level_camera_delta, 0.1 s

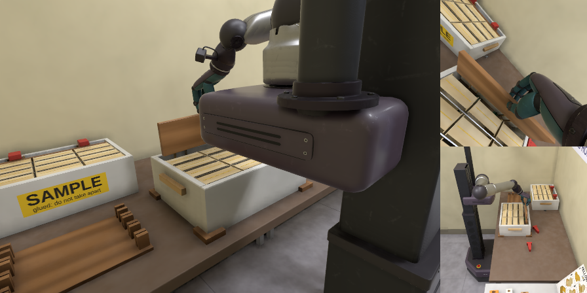R -48 137 761, 4 100 6, -76 0 64, 6, tips 15 35 124, 21 58 125, 3 55 125, -12 52 122, -28 53 109. Base. Camera 1145, -1 31 95, 100 5 0

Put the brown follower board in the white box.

R500504500500500500494t498520492i499487495m501494497r501497499l500500500 B500500500
